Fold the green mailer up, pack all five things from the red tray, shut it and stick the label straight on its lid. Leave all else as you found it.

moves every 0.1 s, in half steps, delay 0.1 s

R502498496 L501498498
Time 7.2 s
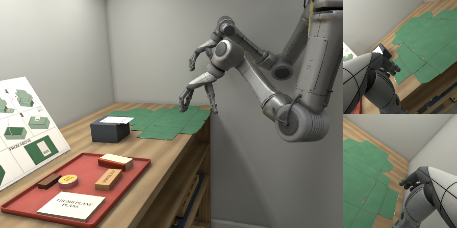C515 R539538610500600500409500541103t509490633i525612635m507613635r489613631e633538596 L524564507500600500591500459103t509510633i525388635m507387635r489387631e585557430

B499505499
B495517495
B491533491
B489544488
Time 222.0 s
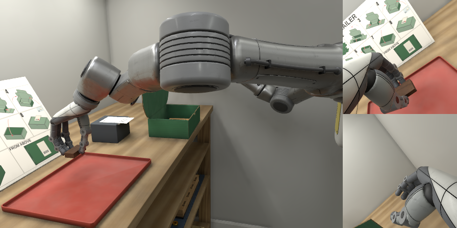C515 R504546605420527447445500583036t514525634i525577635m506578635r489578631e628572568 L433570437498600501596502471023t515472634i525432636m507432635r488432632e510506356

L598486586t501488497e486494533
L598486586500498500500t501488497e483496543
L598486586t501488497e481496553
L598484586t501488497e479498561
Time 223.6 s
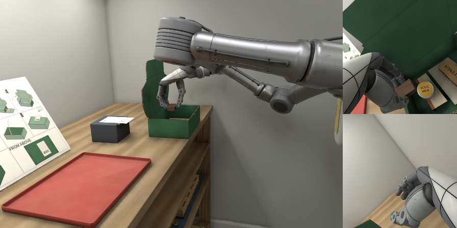C515 R504547606420526447445500583036t514525634i525577635m506578635r489578631e628572568 L499561520499600500596501474023t515472634i525432635m507432635r489433632e505502422

L525498621t501488497e552516621
L521516606t501488497e553522606
L516544581t501488497e544536579
L508570548t501488497
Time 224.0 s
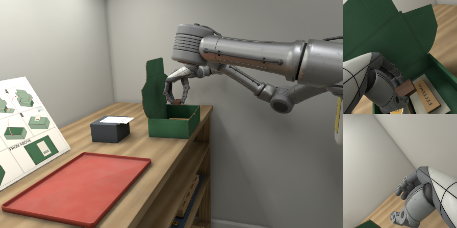C515 R504547606420526447445500583036t514525634i525577635m506578635r489578631e628572568 L505564545499600499596501474023t515472634i525432635m507432635r489433632e515505447

L501578516t501488497
L496570498t501488497
L496554494t501488497
L500532496t501488497
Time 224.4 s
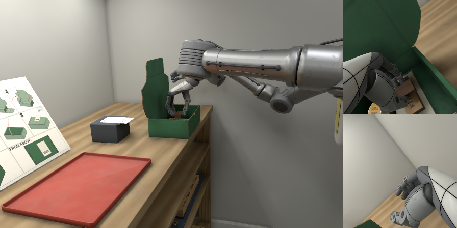C515 R504547606420526447445500583036t514525634i525577635m506578635r489578631e628572568 L505580550499600500596501474023t515472634i525432635m507432635r489433632e519515454

L502514496t501488497
Lt501488498
hold
hold
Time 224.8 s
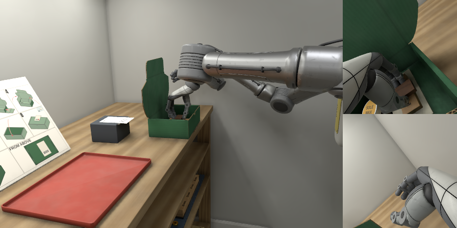C515 R504547606420526447445500583036t514525634i525577635m506578635r489578631e628572568 L505582550498600501596502474023t515472634i525432635m507432635r489433632e519518454

L499500497t500494499i499503499m500501500r500502499
L499498497t500500499i500501500m500501500r500501500
Li500499500m500499500r500499500
L500496496t500500499
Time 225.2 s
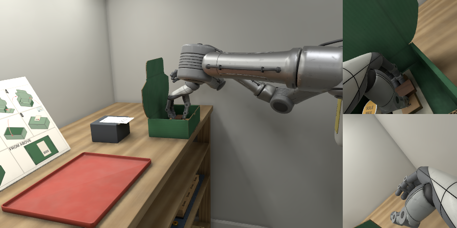C515 R504547606420526447445500583036t514525634i525577635m506578635r489578631e628572568 L505582550499600500596502474025t515473634i525431636m507432635r489432632e519518454

L500494496t500501500i500499500m500498500r500498500
L500488496i500499500m500498500r500498500
L502470496t499504500i500495500m500495500r500495500e505478504
L502446496t499506500i500491500m500491500r500490500
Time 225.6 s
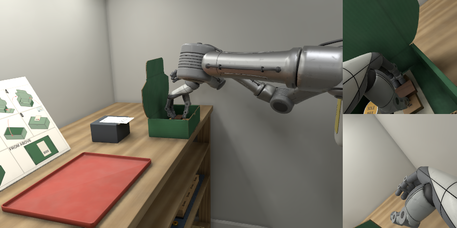C515 R504547606420526447445500583036t514525634i525577635m506578635r489578631e628572568 L505581549498600500596502474028t514474634i525430636m507429635r489430632e518517453

L501416489505500503500t499504500i500492500
L497404474513502504500t500501500
L494430439534508512500
L492468403556514518500
